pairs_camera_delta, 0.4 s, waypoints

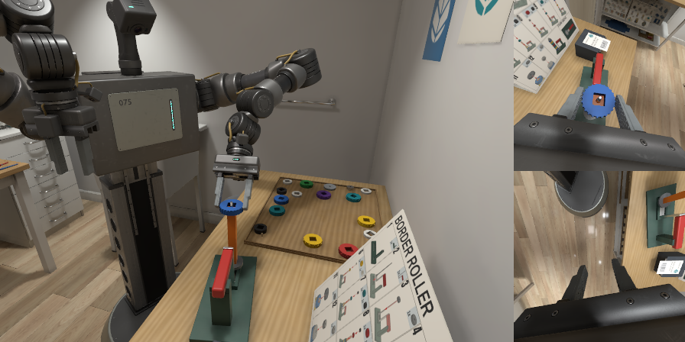R -366 -6 571, -1 92 40, 100 4 -6, 45. L -60 78 682, -11 91 -40, -99 -7 12, 57. Camera 1377, 1 -92 -40

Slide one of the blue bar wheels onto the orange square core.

R: position x=+1 y=+0 z=+0 | L: position x=-1 y=+89 z=+38 grip=-10
